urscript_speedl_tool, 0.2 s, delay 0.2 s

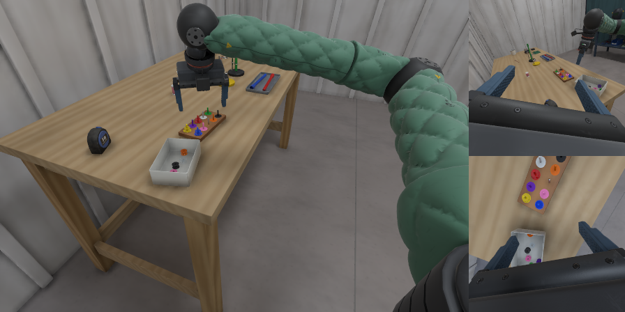R -88 303 622, -6 97 25, 97 0 23, 110. L -523 148 488, 74 7 67, 60 40 -70, 110. Camera 457, 0 62 79, 100 0 0

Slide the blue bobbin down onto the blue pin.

halt
